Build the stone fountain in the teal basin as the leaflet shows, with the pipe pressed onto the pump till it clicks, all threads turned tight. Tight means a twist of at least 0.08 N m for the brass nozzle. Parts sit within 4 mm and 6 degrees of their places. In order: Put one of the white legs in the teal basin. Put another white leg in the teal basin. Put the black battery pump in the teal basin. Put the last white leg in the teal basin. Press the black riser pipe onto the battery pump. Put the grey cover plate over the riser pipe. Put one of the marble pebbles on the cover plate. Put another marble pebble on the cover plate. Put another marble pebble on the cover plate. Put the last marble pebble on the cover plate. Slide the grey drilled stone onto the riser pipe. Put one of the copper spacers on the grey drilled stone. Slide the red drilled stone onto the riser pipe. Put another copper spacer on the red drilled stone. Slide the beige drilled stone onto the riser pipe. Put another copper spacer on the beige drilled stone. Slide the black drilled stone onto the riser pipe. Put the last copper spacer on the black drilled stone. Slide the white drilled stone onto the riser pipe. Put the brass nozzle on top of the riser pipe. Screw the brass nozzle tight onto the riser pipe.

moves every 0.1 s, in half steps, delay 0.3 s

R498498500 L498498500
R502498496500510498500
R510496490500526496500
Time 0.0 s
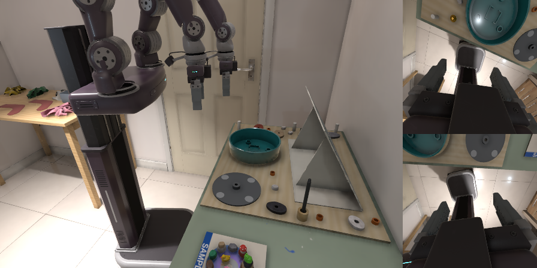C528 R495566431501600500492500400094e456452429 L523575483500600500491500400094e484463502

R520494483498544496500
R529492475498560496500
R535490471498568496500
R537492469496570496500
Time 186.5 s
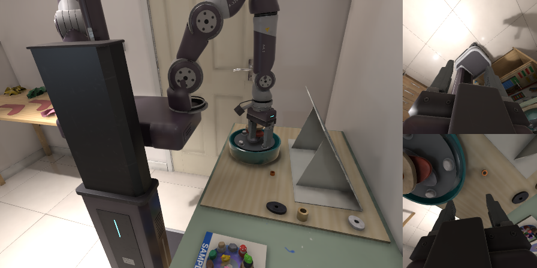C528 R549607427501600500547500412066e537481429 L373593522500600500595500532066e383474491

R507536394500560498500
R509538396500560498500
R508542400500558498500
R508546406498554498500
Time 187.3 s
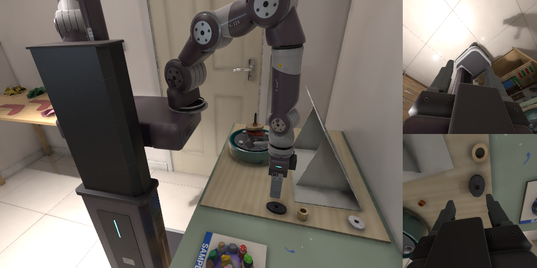C528 R552623382501600501463501407066e540497391 L373593521500600500595500532066e382474491

hold
R498498500498500498500
hold
hold
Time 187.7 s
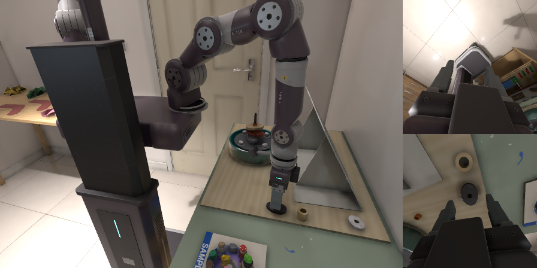C528 R552628378500600500454500411066e541502386 L373593521500600500595500532066e383474491

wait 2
R500500502
R500500504
R500498504
R500498502
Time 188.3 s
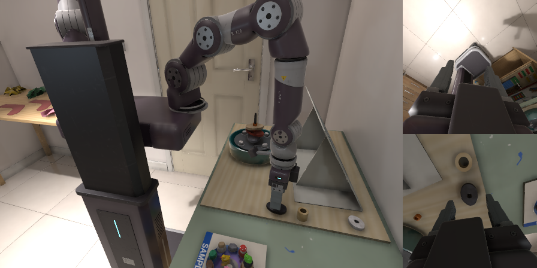C528 R552628378501600500454500411066e541502386 L373593521500600500595500532066e383474491

hold
hold
R498522500500498500500
R498544500500496500500
R500546500
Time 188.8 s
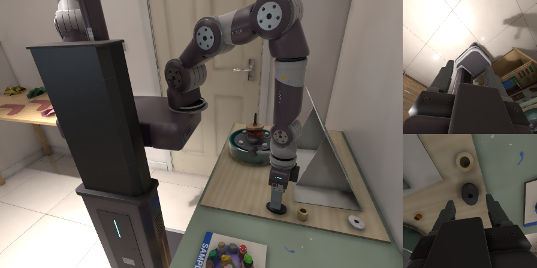C528 R552628378501600500454500411066e541502386 L373593522500600500595500532066e383474491

R500534500
R498520500500500500500
R498506500
hold
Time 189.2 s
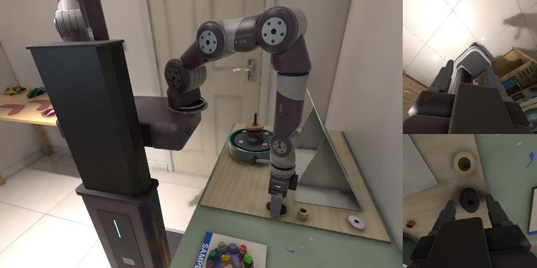C528 R552636378500600500456500410066e544509384 L373593521500600500595500532066e383474491

hold
hold
R500500502500500500460
R500500502500500500460
R498498500500500500460
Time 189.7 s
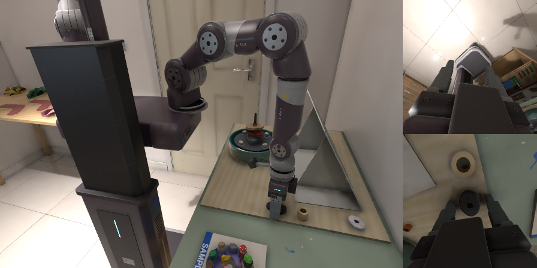C528 R552638378500600500456500410066e544512384 L373593522500600500595500532066e383474491

R498498500500500500490
R500498500500500500490
R500498502500500500490
hold
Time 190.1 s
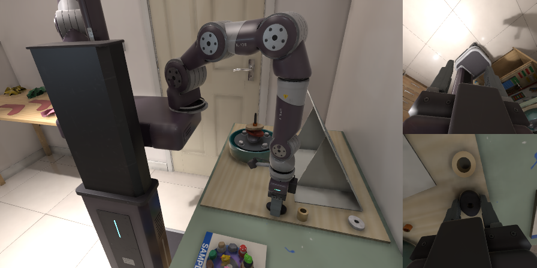C528 R552638378500600500456500410043e544512384 L373593522500600500595500532066e383474491

hold
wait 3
R498474500
R500450506500496500500
R503436532500482500500
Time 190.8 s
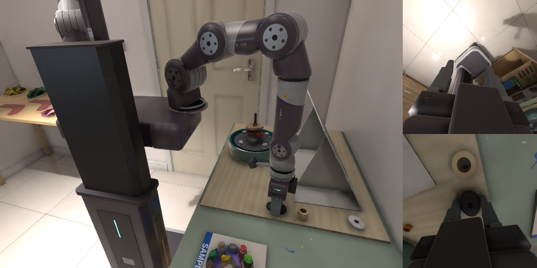C528 R552638378500600500456500410043e544512384 L373593521500600500595500532066e383474491

R504434562500468500500
R506438580500460500500
R508440590500456502500
R508444592500454502500
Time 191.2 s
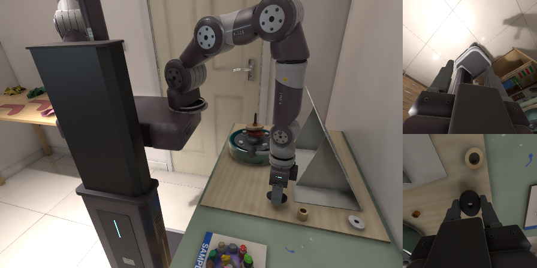C528 R553628383501600500464500407043e543504388 L373593521500600500595500532066e383474491

R508446592500454500500
R508446596502454500500
R508448596502456502500
R510448596502456502500
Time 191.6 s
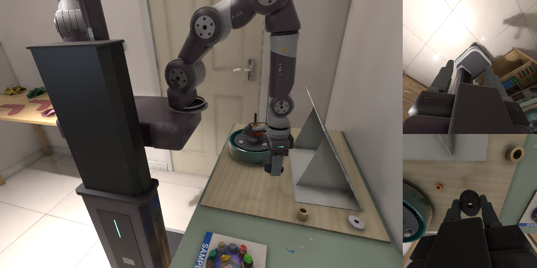C528 R555615402501600499497499400043e542491405 L373593522500600500595500532066e383474491

R510448594502454500500
R508446596502454500500
R508446594502456502500
R510448594502454502500
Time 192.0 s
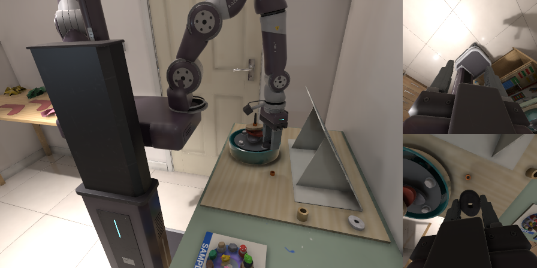C528 R557604423501600499530499405043e537481423 L373593522500600500595500532066e383474491

R510450594502454500500
R508454594504454500500
R508462592504454502500
R506484570502464502500
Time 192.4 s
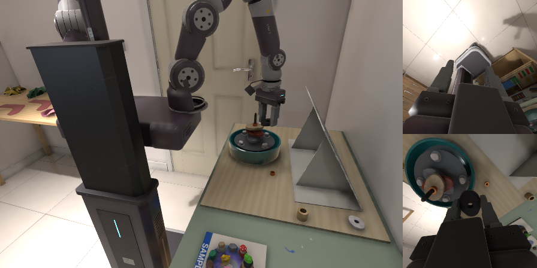C528 R559593441501600498557498418043e528474436 L373593522500600500595500532066e383474491

R505504546502474500500
R503508522502486500500
R502504506
hold
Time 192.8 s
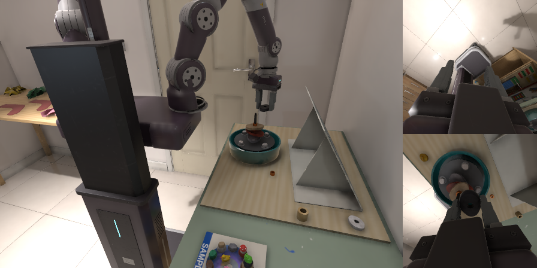C528 R560587461501600499581499441043e524472444 L373593522500600500595500532066e383474491

R498498498
hold
hold
hold
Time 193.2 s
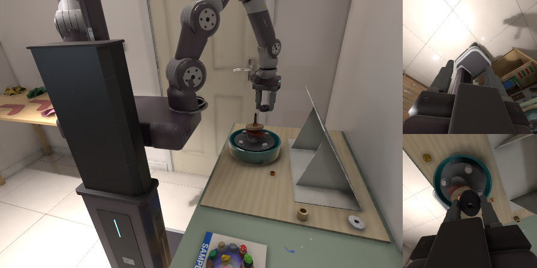C528 R561588463500600500583499445043e525473446 L373593522500600500595500532066e383474491

R498498496
hold
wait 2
R476500501
R454504503
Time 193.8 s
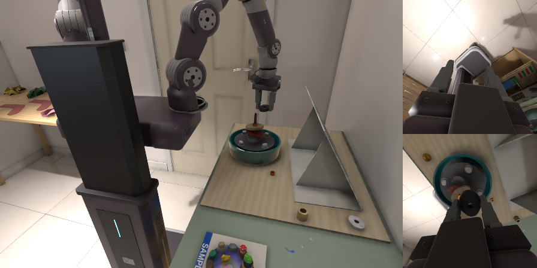C528 R560588462500600500583499445043e525473446 L373593522500600500595500532066e383474491

R456510501
R470514499
R484516500
R496518498
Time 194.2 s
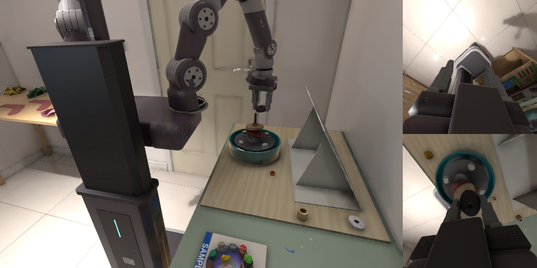C528 R556588463501600499583499445043e523472446 L373593522500600500595500532066e383474491

R500522498
R500526498
R498534498
R500540500
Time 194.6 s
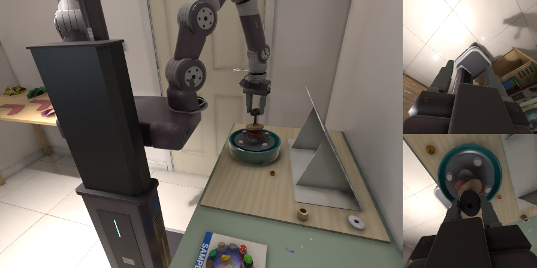C528 R552592463500600500583499445043e523474448 L373593522500600500595500532066e383474491

R500532500e528520517
R500518498
hold
hold
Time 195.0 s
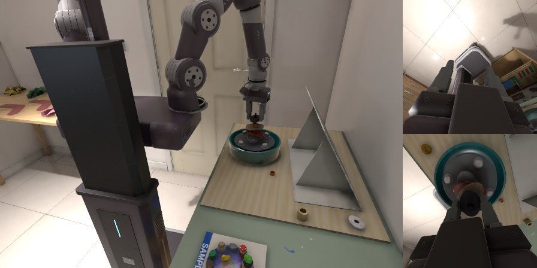C528 R552600463500600500583500445043e529479451 L373593522500600500595500532066e383474491

hold
hold
R498498498500500500511
hold
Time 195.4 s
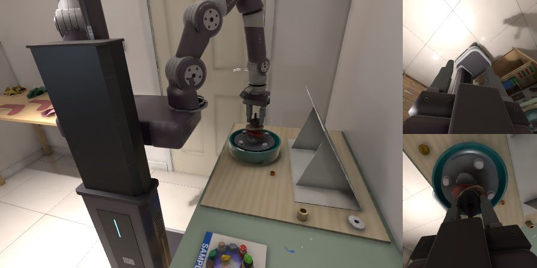C528 R552603463500600500583500445043e531480452 L373593522500600500595500532066e382474492

hold
hold
R500494498
R500472498
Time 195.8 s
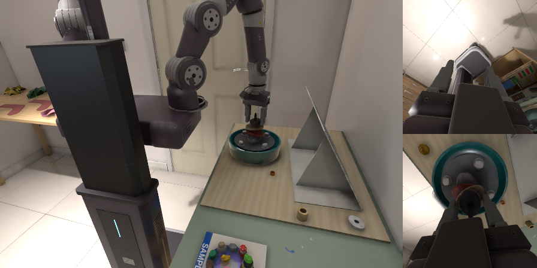C528 R552603463500600500583499445054e531480452 L373593522500600500595500532066e382474492

R498450494498498500482
R491446474496494504500
R483460448492492506500
R480502425490490506500
R482544414488488508500
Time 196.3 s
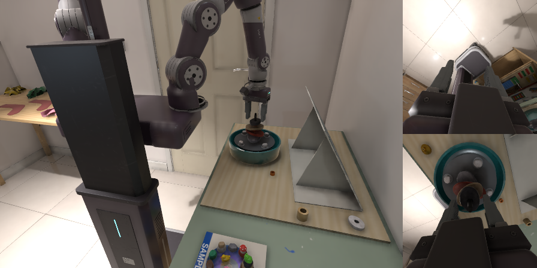C528 R552597463501600499584499445042e527476450 L373593522500600500595500532066e382474492

R492566410486488508500
R506570414486488506500
R524568419488488506500
R538566423488488504500
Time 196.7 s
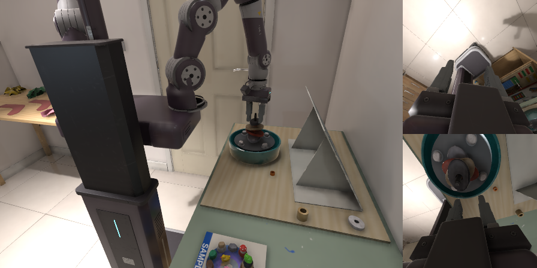C528 R548597448496600492588500452036e528475444 L372593522500600500595500532066e382474492

R548568427486488504500
R548568435486488502500
R535558457490492500500
R521546477494494500500
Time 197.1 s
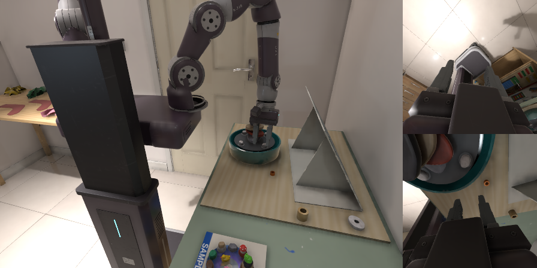C528 R553612430492598483592500460036e542488437 L373593522500600500595500532066e382474492

R510526488
R502508496
hold
hold
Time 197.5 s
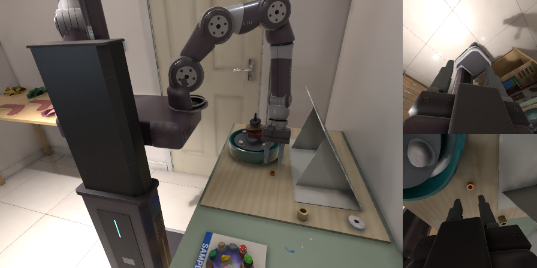C528 R560626420491597476594500466036e551502433 L373593522500600500595500532066e382474492

R500522500
R500544500e522542505 Le500500498
R500546500
R500536500
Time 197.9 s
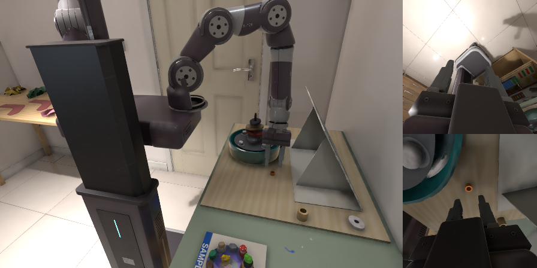C528 R561627420492597476594499466036e551504433 L373593522500600500595500532066e382474492

R500522500
hold
R498500500
hold
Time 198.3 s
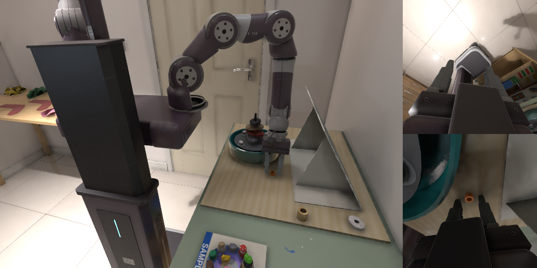C528 R561636420492597475594500466036e555512433 L373593522500600500595500532066e382474492

hold
R500498500500500500464
hold
hold
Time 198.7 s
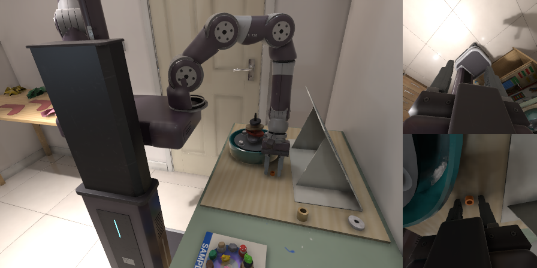C528 R561637420492597475594499466036e555513433 L373593522500600500595500532066e382474492

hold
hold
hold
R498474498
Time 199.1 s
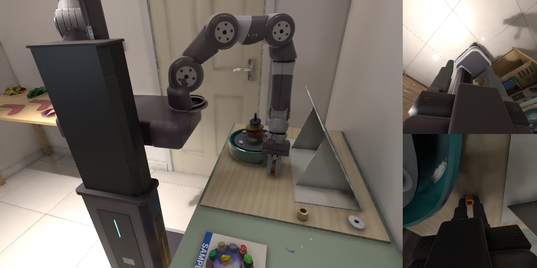C528 R561637420492597475594499466017e555513433 L373593522500600500595500532066e382474492

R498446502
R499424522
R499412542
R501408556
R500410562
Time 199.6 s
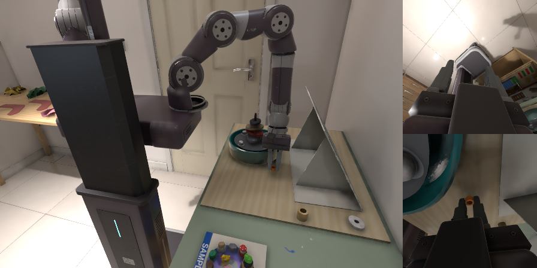C528 R561630421492597476594499466018e554508433 L373593522500600500595500532066e382474492

R500410564
R500410566
R500410566
R500416562
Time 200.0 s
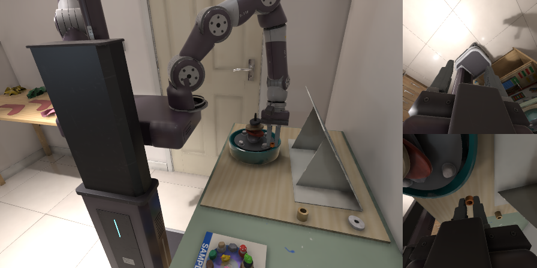C528 R562610433493597475594498466017e546491441 L373593522500600500595500532066e382474492

R501432548
R501450536
R502474520
R500490506
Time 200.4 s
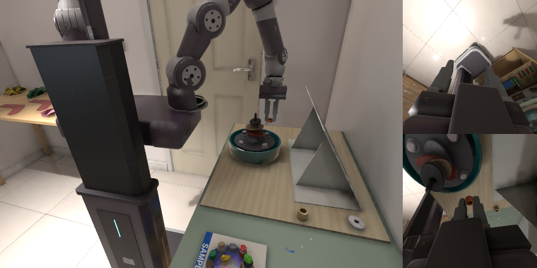C528 R562591447493597475594498466017e533479447 L373593522500600500595500532066e382474492

hold
hold
R484500514
R467502529
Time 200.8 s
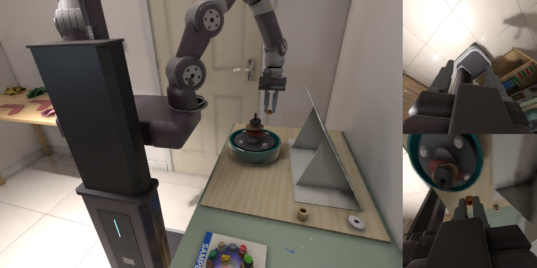C528 R562586451492597476594499466017e530476448 L373593522500600500595500532066e382474492

R455502541
R453504543
R465508531
R480514517
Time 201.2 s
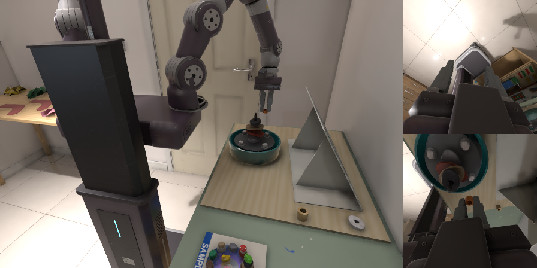C528 R558587455492597475594499466017e528475450 L373593522500600500595500532066e382474492

R490516506
R498516500
R500518498
R500518498
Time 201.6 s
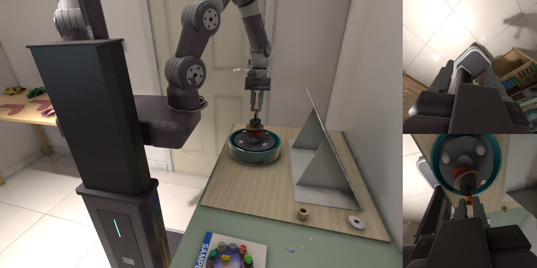C528 R551589462492597475594499466017e525476454 L373593522500600500595500532066e382474492

R500524498
R500530498
R500522498
R498512498
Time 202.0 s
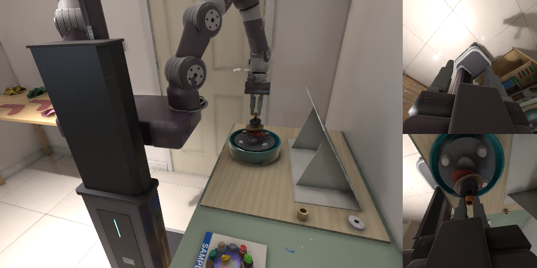C528 R552594462492597476594500466017e528478456 L373593522500600500595500532066e382474492

R498504498
hold
hold
R500500498500500500511
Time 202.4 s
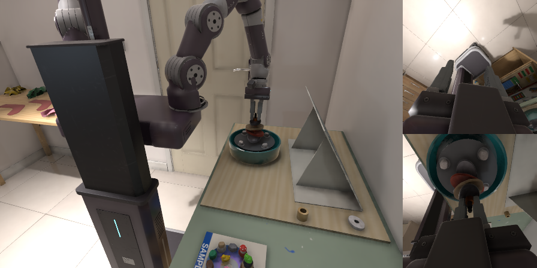C528 R552598462492597476594500466017e530481458 L373593522500600500595500532066e382474492

hold
hold
hold
R498484498
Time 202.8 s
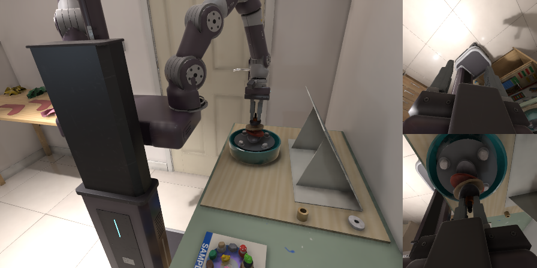C528 R552599462492597476594499466028e530481458 L373593522500600500595500532066e382474492

R498458498
R497458474502496498532
R494484430504492498500
R494510400506490498500
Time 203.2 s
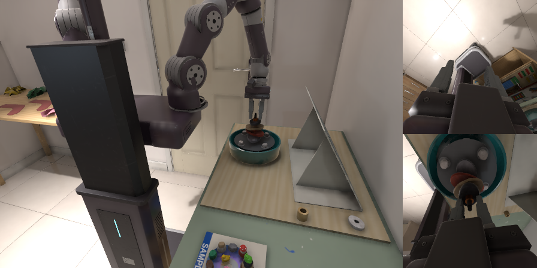C528 R552596462492597476594499466028e530481457 L373593522500600500595500532066e382474492

R495524392508490498500
R495530394506490498500
R495532394504488498500
R497530396506488498500
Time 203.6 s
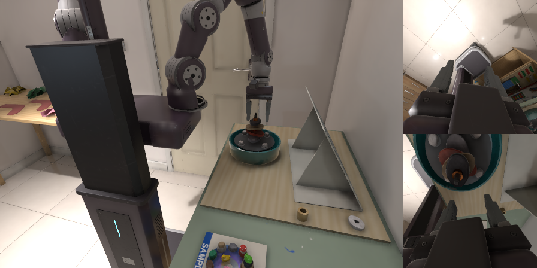C528 R551595446495598479596499472060e528475448 L373593522500600500595500532066e382474492

R503530396506490498500
R511530394504490498500
R519530394504490498500
R525528395504490498500
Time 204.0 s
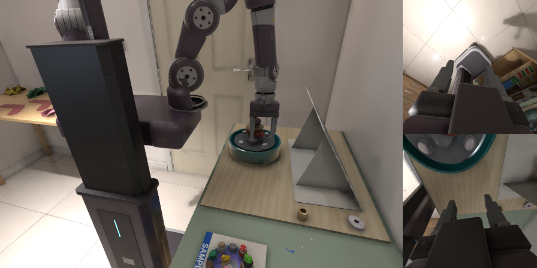C528 R550602423497599485598500480060e533478433 L373593522500600500595500532066e382474492

R533526397504490498500
R537526399504490498500
R543526399504490498500
R549524399502490498500
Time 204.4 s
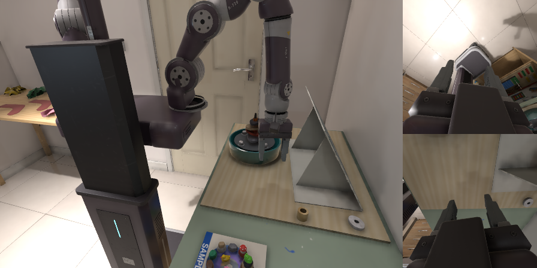C528 R554609400499599489599500487060e539484414 L373593522500600500595500532066e382474492

R552524401504492498500
R558526407504492498500
R568528418504490498500
R582530434504492498500
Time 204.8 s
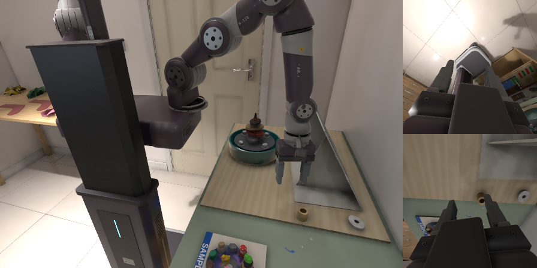C528 R563615379499600493600500495060e543491396 L373593521500600500595500532066e382474492

R593530452504494498500
R599528468502494498500
R602526487500494498500
R592522498500496498500
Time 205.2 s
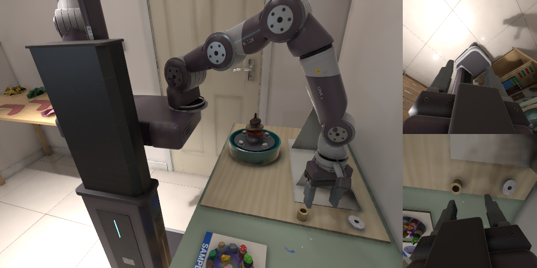C528 R579621362500600498600500500060e546504386 L373593521500600500595500532066e382474492

R572516506
R546508507500500496500
R520504504
R506500502
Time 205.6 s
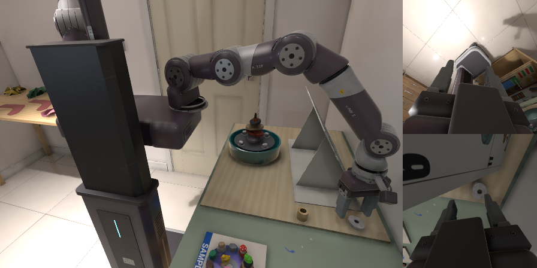C528 R599626359499600499600501504060e554522386 L373593521500600500595500532066e382474492

hold
hold
hold
R498498502
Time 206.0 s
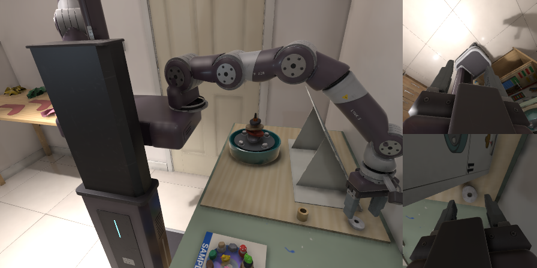C528 R603627360500600500600500504060e555528388 L373593521500600500595500532066e382474492

R498498504
hold
hold
hold
R498520500
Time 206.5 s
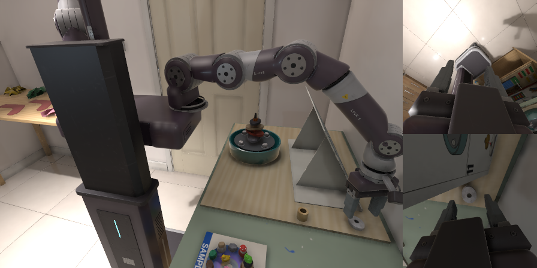C528 R603627360501600499600499504060e555528388 L373593521500600500595500532066e382474492

R496542500
R498544500
R500536500
R498520502
R498508502
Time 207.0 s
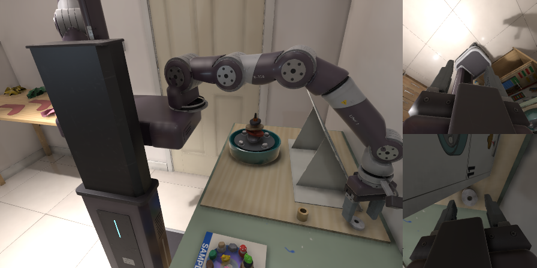C528 R603632360500600500600500504060e556532387 L373593521500600500595500532066e382474492

hold
hold
R498496500500500500460
R498498500500500500460
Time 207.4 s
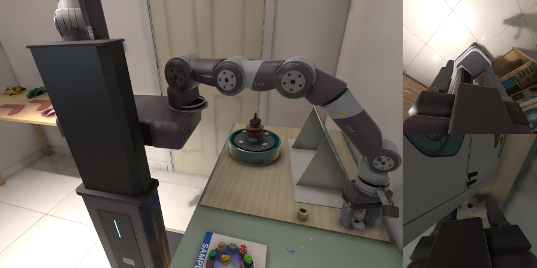C528 R603638360500600500600500504060e556537387 L373593521500600500595500532066e382474492

R498498500500500500460
R498498502500500500490
R500498502500500500490
R500498500500500500490
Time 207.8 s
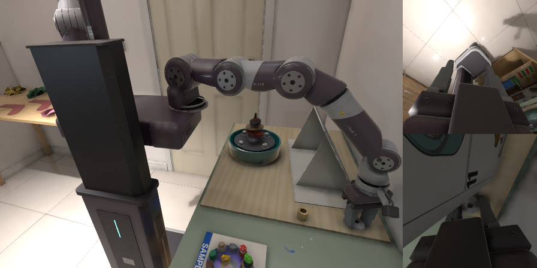C528 R603638360500600500600500504037e556537387 L373593521500600500595500532066e382474492

R498498500
hold
hold
hold
